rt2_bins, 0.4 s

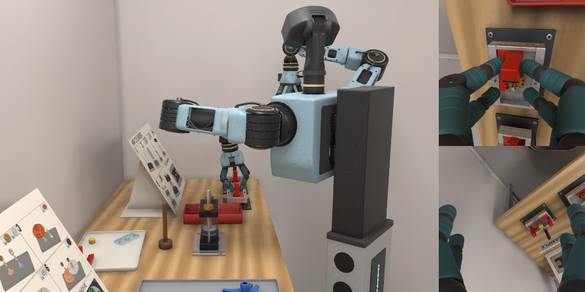R 331 -341 343, 0 0 -100, 0 100 0, 112, tips 19 -66 131, 19 66 131, -19 66 131, -19 -66 131. L 376 -61 76, -10 -13 -99, 77 62 -16, 15, tips 18 16 130, 19 -15 132, -19 -21 131, -19 21 131. Base. Camera -569 1173 522, 63 -76 -19, -77 -64 -1

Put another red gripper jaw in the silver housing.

0 128 128 128 128 128 128 0 128 128 128 128 128 128 128 128 128 128 128 128 130 153 154 129 127 146 188 128 131 129 128 121 128 128 128 128 128 128 128 128 128 128
